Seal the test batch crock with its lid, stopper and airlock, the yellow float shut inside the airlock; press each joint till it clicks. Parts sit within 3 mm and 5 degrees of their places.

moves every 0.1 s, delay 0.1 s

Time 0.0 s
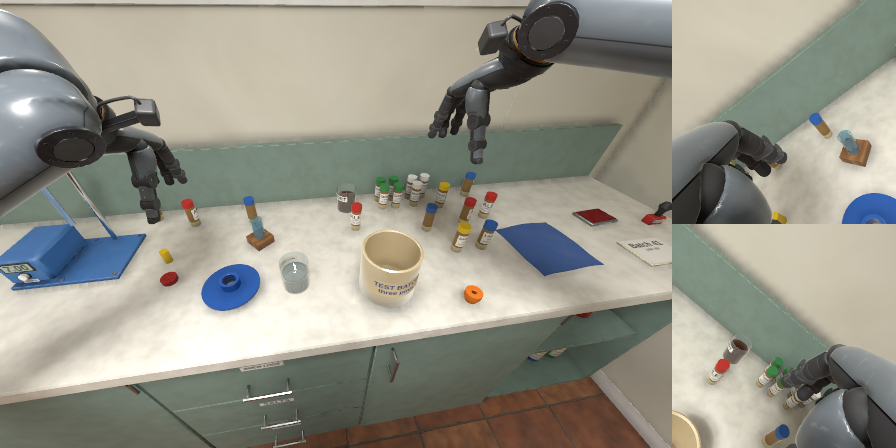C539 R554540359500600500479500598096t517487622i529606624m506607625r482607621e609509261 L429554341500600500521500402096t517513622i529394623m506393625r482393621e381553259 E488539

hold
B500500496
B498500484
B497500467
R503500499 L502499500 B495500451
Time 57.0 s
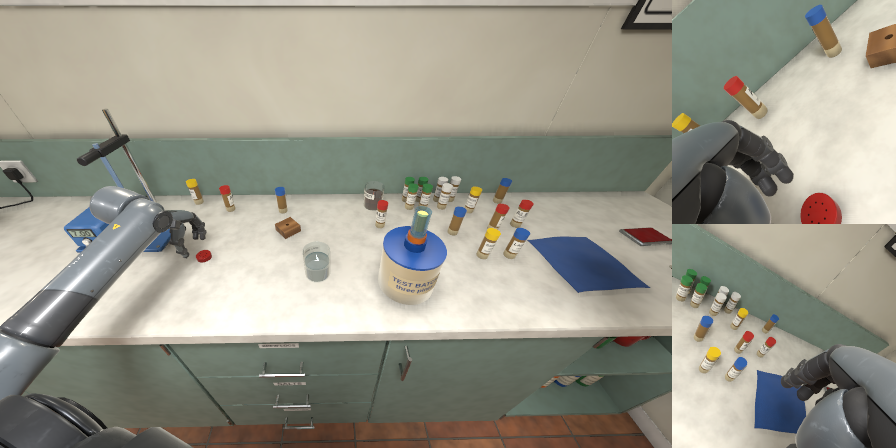C539 R617540309500600500536500593096t517487622i529606623m506607625r482607621e610509197 L402618379500600500492500400054t517488623i527418625m506418625r487460567e389590267 E521539

L505512504
L507517505
L505520504
L502520502t500496500i500503500m500503500
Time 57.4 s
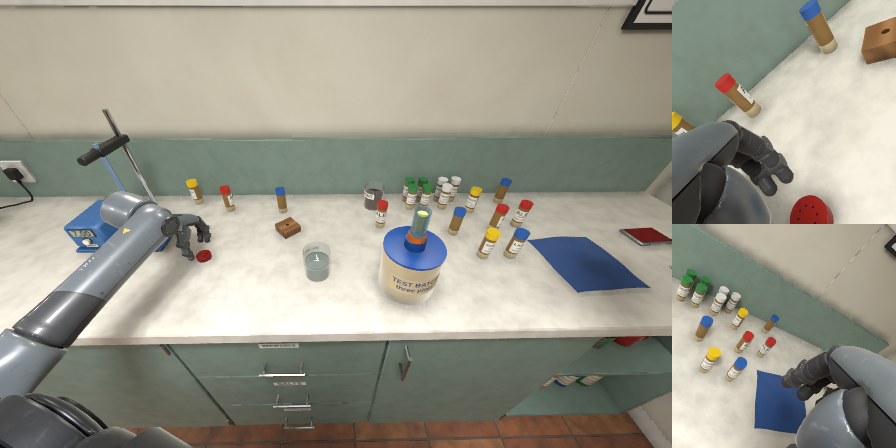C539 R617540309500600500536500593096t517487622i529606623m506607625r482607621e610509197 L405624380500600500492500400054t517488623i527418625m506418625r487460567e391592269 E521539

L501515500t500490500i499508500m500509500
L500509500t500487500i499512500m500512500
L500505500t500489500i499512500m500512500e499498499
Lt500490500i499512500m500511500
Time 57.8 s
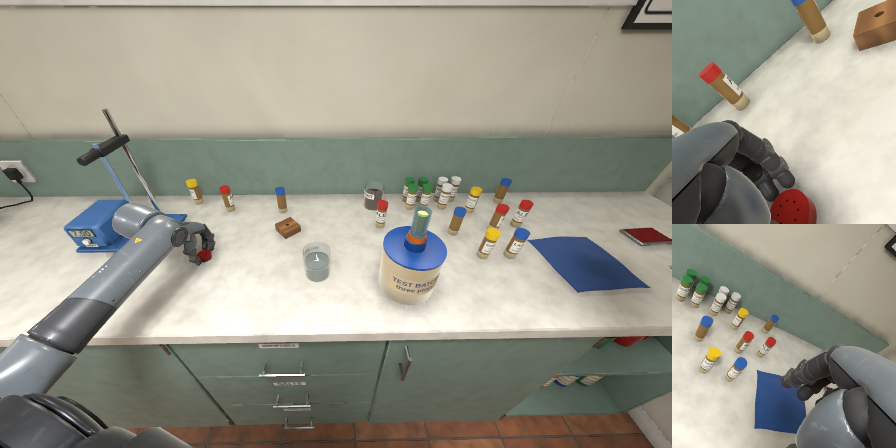C539 R617540309500600500536500593096t517487622i529606623m506607625r482607621e610509197 L405629381500600500492500400038t517481624i526426625m506426625r487460567e392593268 E521539

Lt501494499i500501499m500501499r500500499
Lt502486496i500504498m500503497r500500497
Lt503478494i500507497m500506496
Lt503480495r500500497
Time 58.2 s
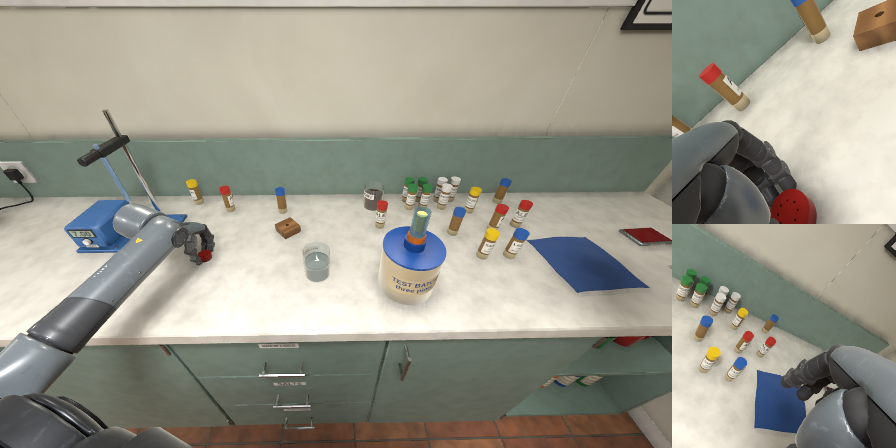C539 R617540309500600500536500593096t517487622i529606623m506607625r482607621e610509197 L405629381500600500492500400034t516480624i526428625m506430624r487460565e391593268 E521539

Lt502480495i499512498m500510497r500500497
Lr500500497
Lm500509498r500500497
hold
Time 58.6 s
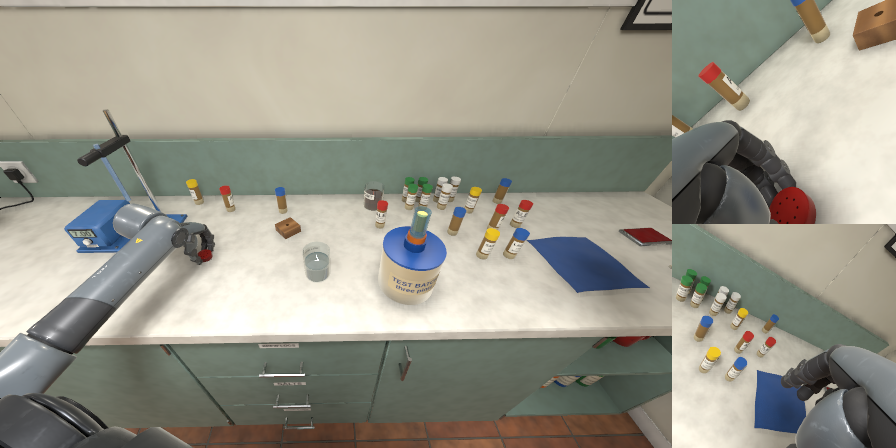C539 R617540309500600500536500593096t517487622i529606623m506607625r482607621e610509197 L405629381500600500492500400032t516478623i526428625m506430624r487460561e391593268 E521539

L500501499r500499497
L500497500
L500491500
L501478500t502486497i499508498m500506498r500499498
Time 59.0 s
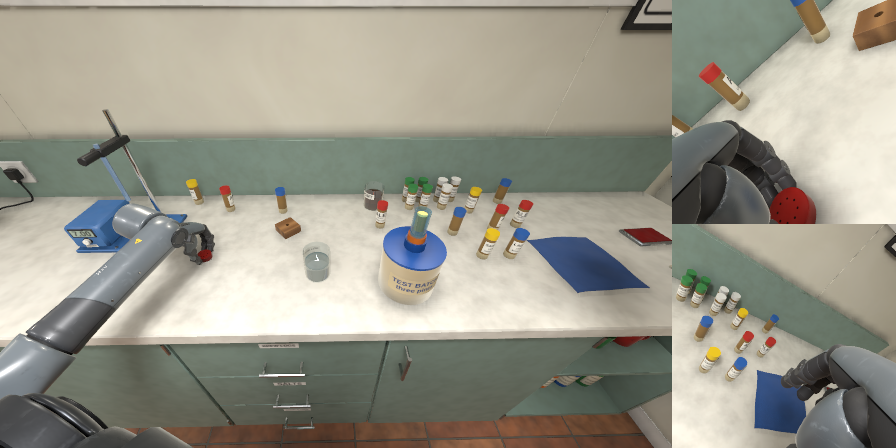C539 R617540309500600500536500593096t517487622i529606623m506607625r482607621e610509197 L405629381500600500492500400033t516478623i526428625m506430624r487459558e391592268 E521539

L504467499500502500500
L511458498500504500500r500499499
L518455497500505500500
L525455496500506500500
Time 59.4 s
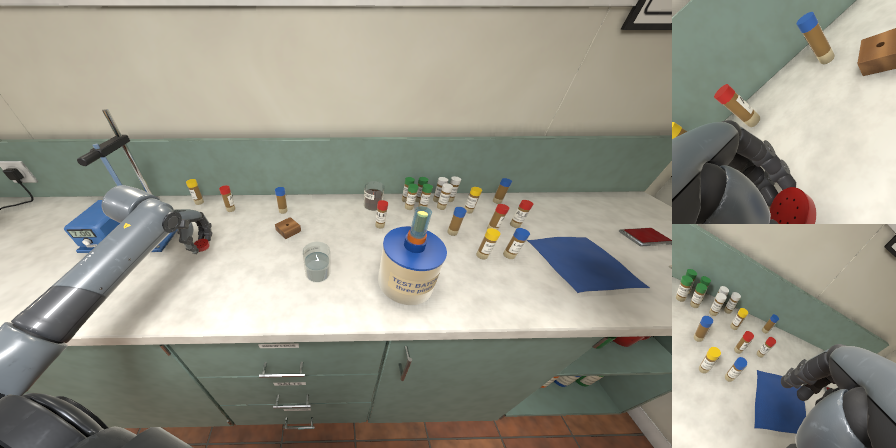C539 R617540309500600500536500593096t517487622i529606623m506607625r482607621e610509197 L407616380500600500489500401033t516478623i526428625m506430624r486458556e390589270 E521539

L531457495500506500500
L535461494500507500500
L539465494500507500500
L542468494499508500500
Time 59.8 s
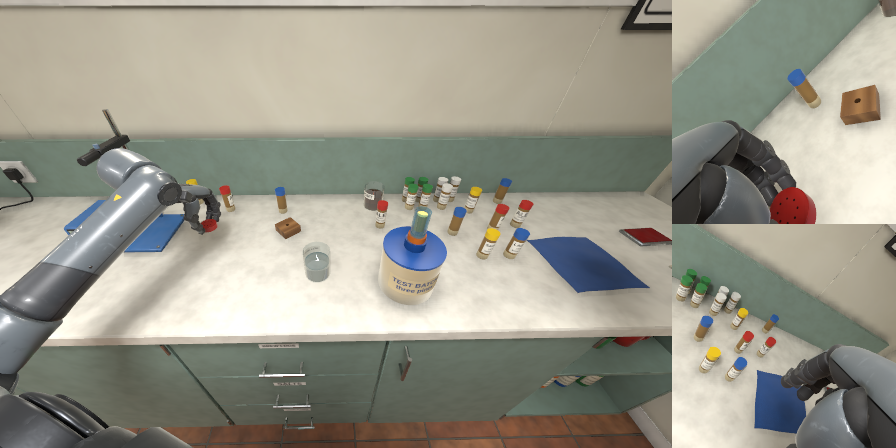C539 R617540309500600500536500593096t517487622i529606623m506607625r482607621e610509197 L420597378500600501480501402033t516478623i526428625m506430624r486457556e388583275 E521539

L543470494499508500500
L545473493500509500500
L546475492500509499500t502485497i499509498
L547477492500509499500
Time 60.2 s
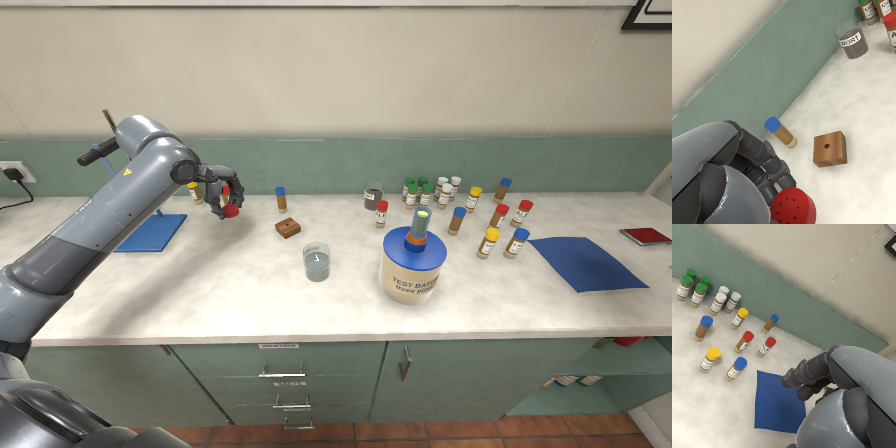C539 R617540309500600500536500593096t517487622i529606623m506607625r482607621e610509197 L442583375499600500466500406033t516478623i526428625m506430624r486457556e390576286 E521539

L548479493500509500500t502482496i499510498m500507498e507481523
L549481493500509500500t503480496i499511498m500508498e509481524
L549482492500509499500t503479495m500509497e512483525
L550483492500510499500e516489526
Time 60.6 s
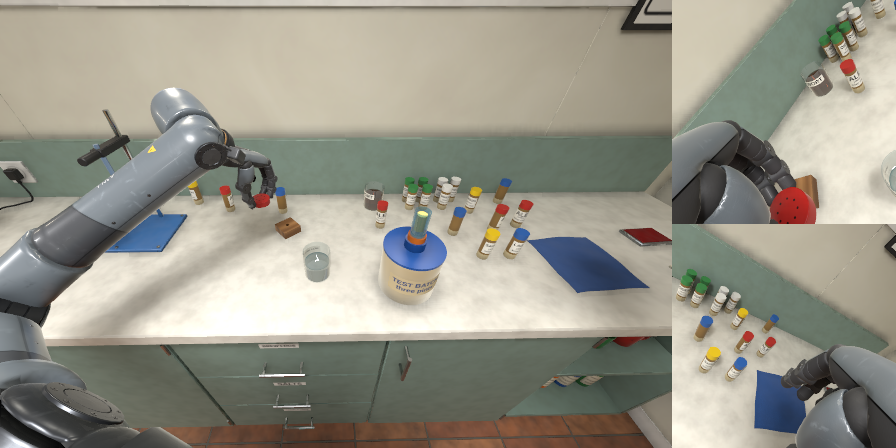C539 R617540309500600500536500593096t517487622i529606623m506607625r482607621e610509197 L460575372499600500455500410033t516478623i526428625m506430624r486457556e393569294 E521539

L550485492500510499500t502480495i499512497
L551487492500509499500
L551488492500509499500
L551489492500509499500
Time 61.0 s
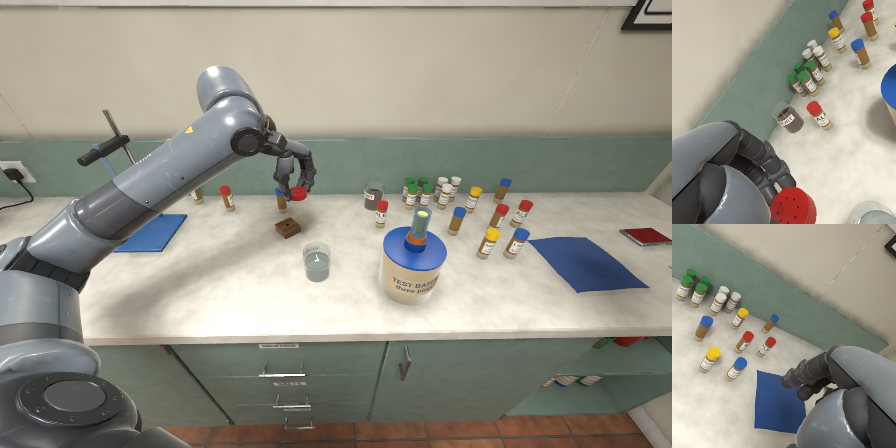C539 R617540309500600500536500593096t517487622i529606623m506607625r482607621e610509197 L485567368499600500442500419032t517478623i526428625m506430624r486457556e405564310 E521539

L552490491500509499500t502483496i499510498m500507498
L552492491500508499500t502485497i499509498m500506498
L552494492500507499500
L552496491501507499500t502483496i499510498m500507498
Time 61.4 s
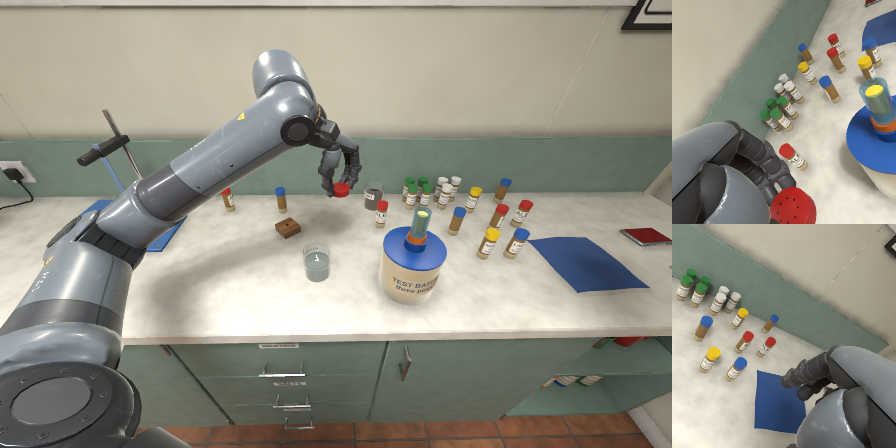C539 R617540309500600500536500593096t517487622i529606623m506607625r482607621e610509197 L508564364500600499432499427033t517478623i526428625m506430624r486457556e421563321 E521539

L552498491501507500500t502480495i499511497m500508497
L551501491500507500500m500509497
L550503492500506499500
L544507493500504499500i499511498
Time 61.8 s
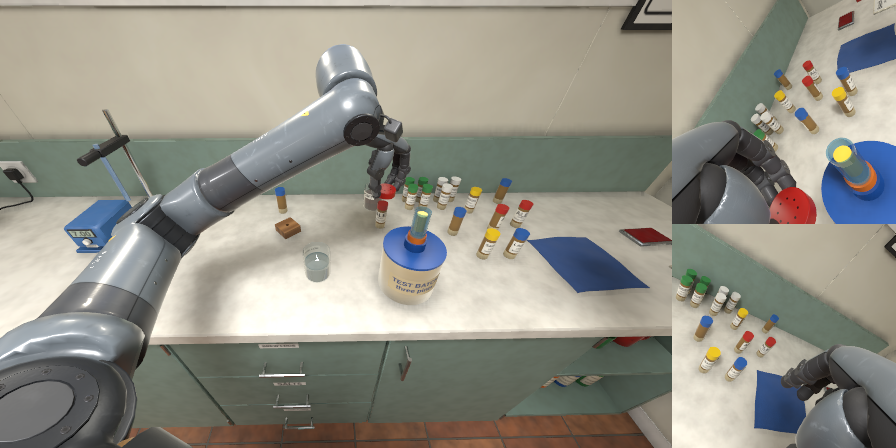C539 R617540309500600500536500593096t517487622i529606623m506607625r482607621e610509197 L531563360499600500425499434032t517478623i526428624m506430624r486457556e439562327 E521539

L535508494500503499500
L523507496
L513505498501501499500t502483496i499510498m500507498
L505502499t501486497i499508498m500505498
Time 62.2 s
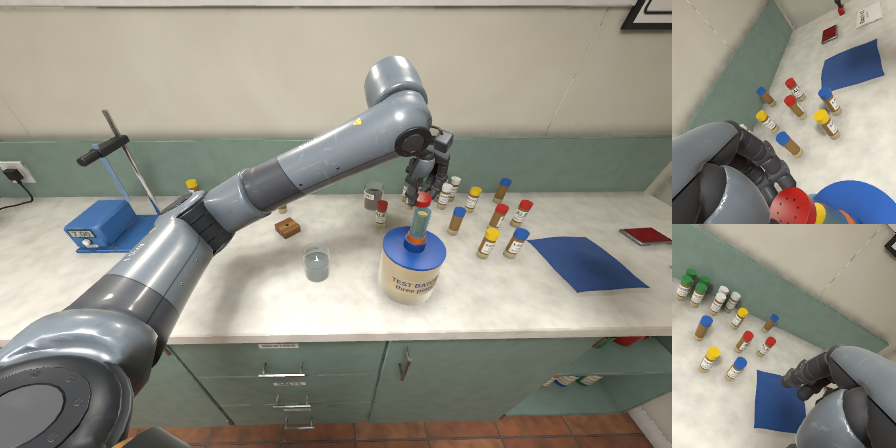C539 R617540309500600500536500593096t517487622i529606623m506607625r482607621e610509197 L545566358500600500422499437033t517478623i526428625m506430624r486457556e448562329 E521539

hold
hold
Lt502486497m500506499
L500501500
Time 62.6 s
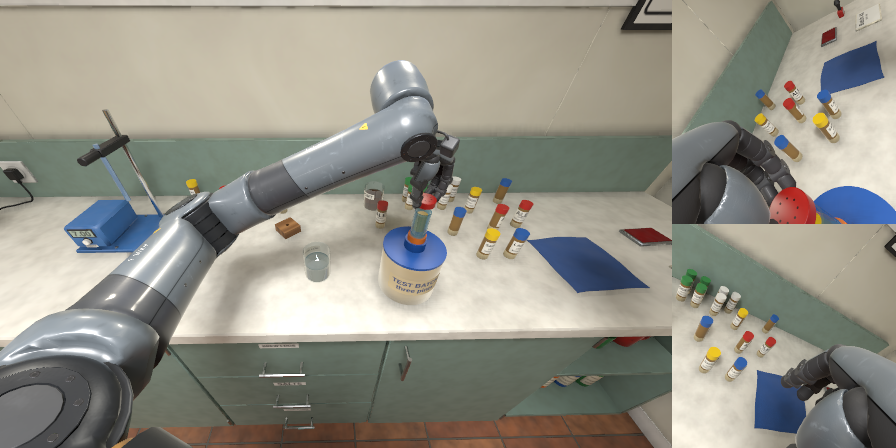C539 R617540309500600500536500593096t517487622i529606623m506607625r482607621e610509197 L546567358500600500422500437033t516478623i526428624m506430624r486457556e448562329 E521539

L500504499499500500500
L499507499497500500500
L499510499
L499511500499500499500
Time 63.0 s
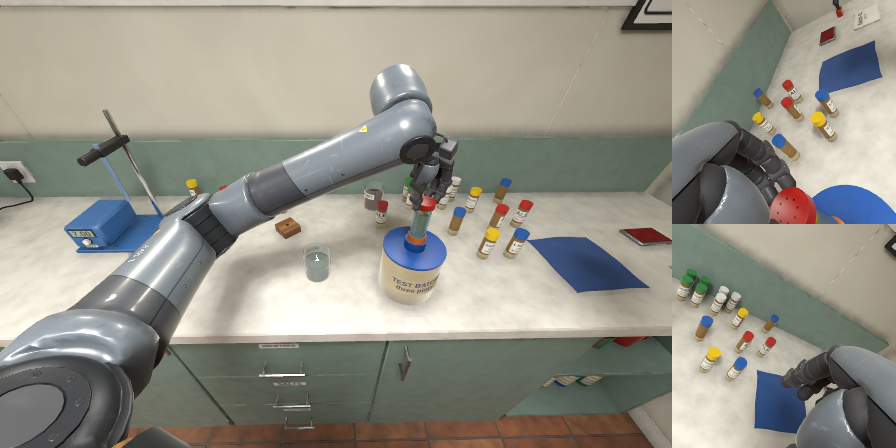C539 R617540309500600500536500593096t517487622i529606623m506607625r482607621e610509197 L545569358500600498422499437033t517478623i526428624m506430625r486457556e447564328 E521539

L499510500
L500507500
L500504500
hold
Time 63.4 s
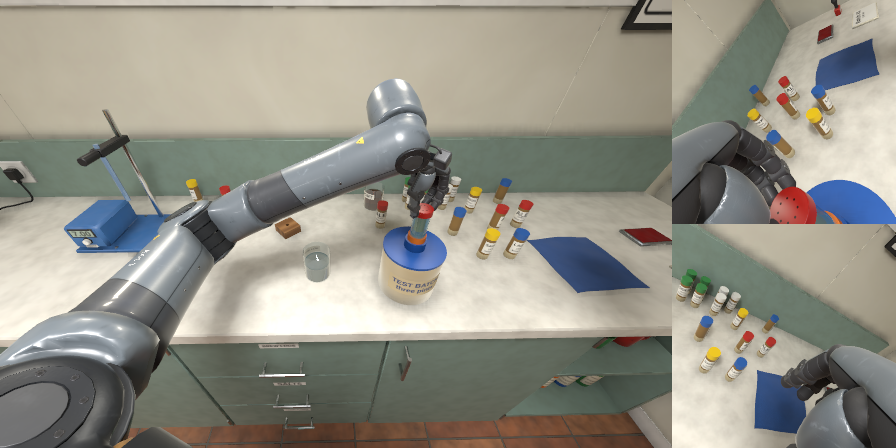C539 R617540309500600500536500593096t517487622i529606623m506607625r482607621e610509197 L545573358501600497422499438033t517478623i526428624m506430625r486457556e446566328 E521539

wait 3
L499501500
hold
hold
Lt501489498i500507499m500505498
L500502500t500496500i500502500m500502500
Lt500501500i500499500m500499500
Lt500501500i500499500m500499500
Lt500502500i500498500m500498500
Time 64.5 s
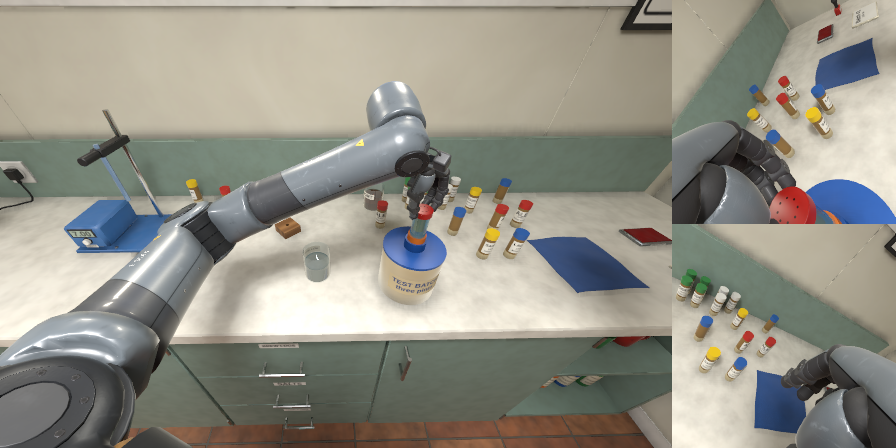C539 R617540309500600500536500593096t517487622i529606623m506607625r482607621e610509197 L545573358501600498422499437036t517480624i526426625m506429625r486457556e446566328 E521539

L500500500t500502500i500498500m500497500
L500495500t500505500i501494500m500493500r500501502
L499490499i500496500r500501505
L495485496501500501500r500502506
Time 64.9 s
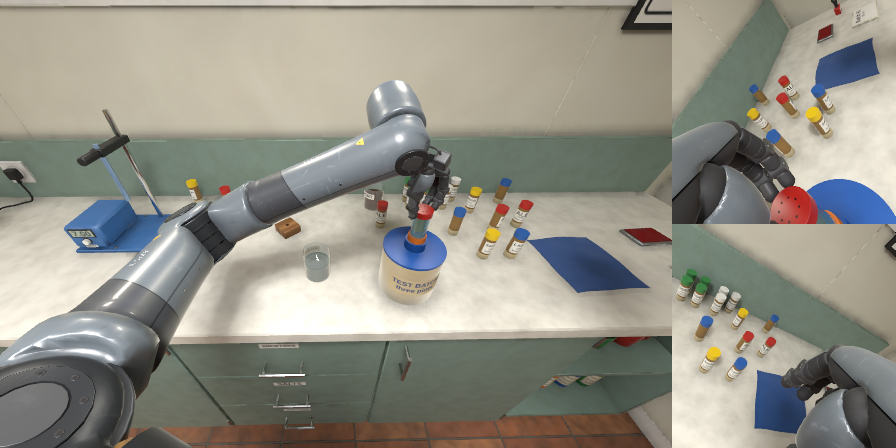C539 R617540309500600500536500593096t517487622i529606623m506607625r482607621e610509197 L545571358501600498422499438046t516484624i526421625m506422625r487458559e446565328 E521539

L491484493502500501500r500502506
L488490490r500501505
L487499489501500500500
L490507493r500500502
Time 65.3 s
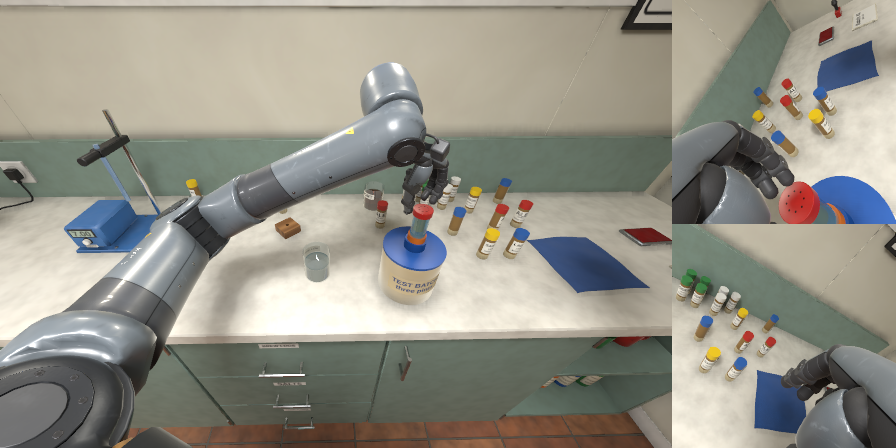C539 R617540309500600500536500593096t517487622i529606623m506607625r482607621e610509197 L541567355500600500422500437047t516485624i526421625m506421625r487460565e444564328 E521539

L495511497
L499512499r500500501
L500513499
L500518500
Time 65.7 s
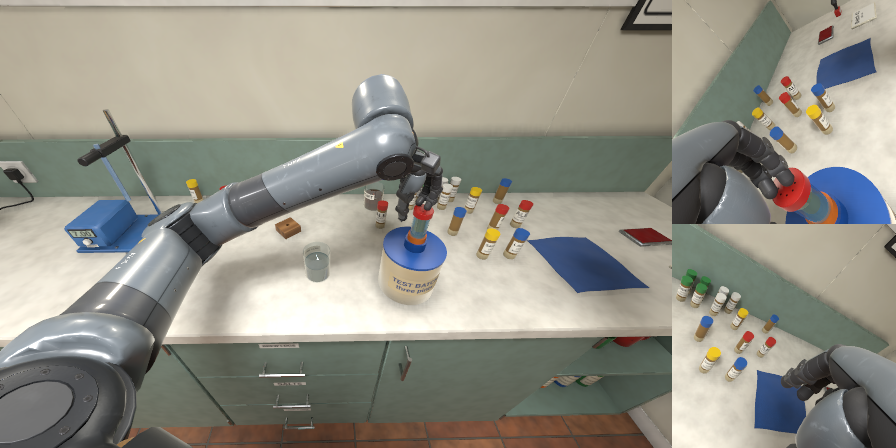C539 R617540309500600500536500593096t517487622i529606623m506607625r482607621e610509198 L539570354502600502422502437047t516485624i526421624m506421624r487460567e440567327 E521539

L500522500m500499501
L500525500
L501527501i500500501
L501527501
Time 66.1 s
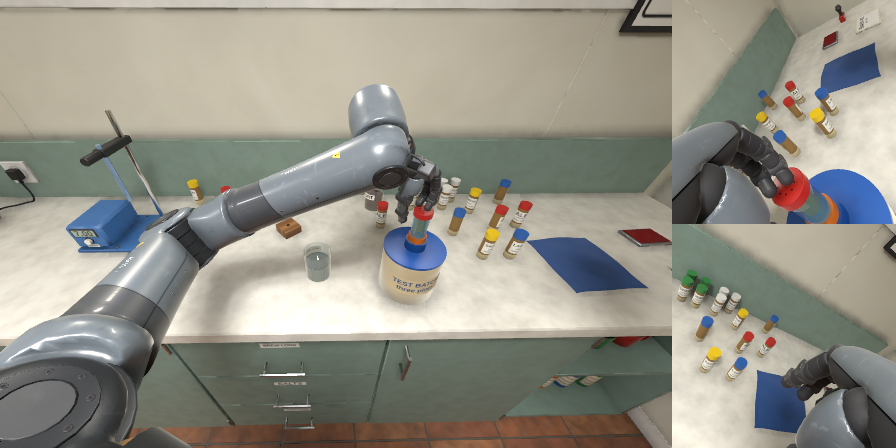C539 R617540309500600500536500593096t517487622i529606623m506607625r482607621e611509198 L540571354505600504422506437048t516485624i527421624m506421624r487460567e440568327 E521539

L501527501495501506500
hold
Lm500499502
hold
Li500500502
Lm500499503
hold
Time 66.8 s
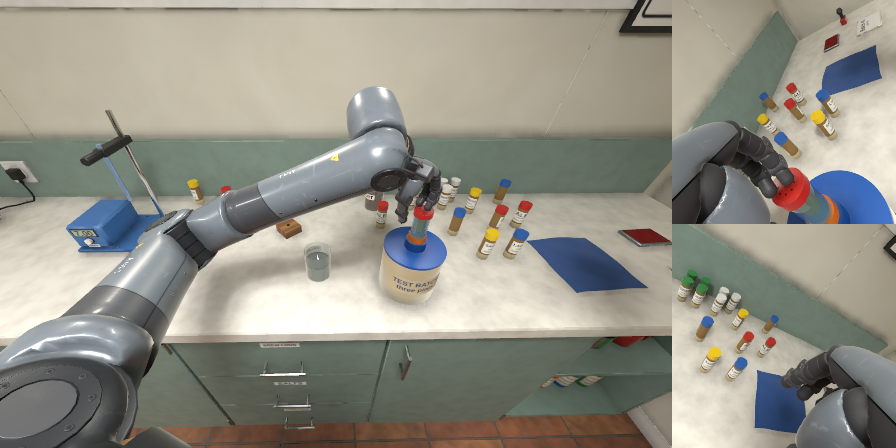C539 R617540309500600500536500593096t517487622i529606623m506607625r482607621e611509198 L540571354506600505422508437048t516485624i526421624m506421624r487460567e439569327 E521539

hold
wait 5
L502523501
L501516501i500499500
L502504501
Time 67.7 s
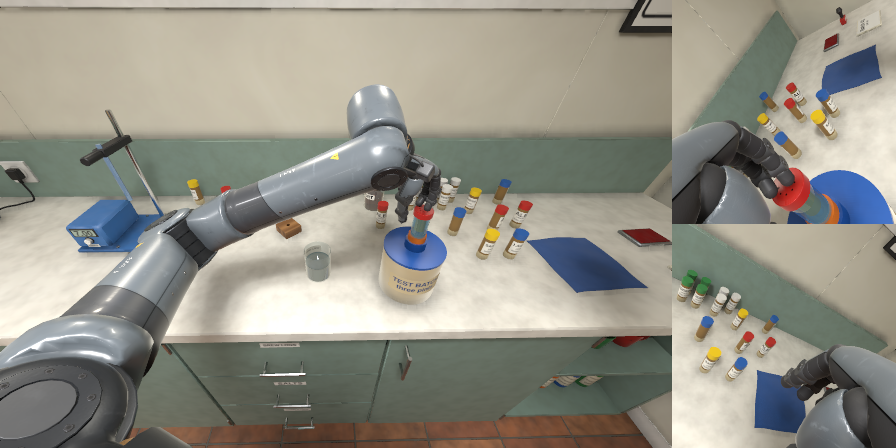C539 R617540309500600500536500593096t517487622i529606623m506607625r482607621e610509198 L539570354505600504422506437048t516485624i526421625m506421625r487460567e440568327 E521539

L500489501t500503500i500498499m500497501
L493476501t500508500i501492499m500490501
L483468500t500511500i501490500m500489499
L467477498m500493499e478489497
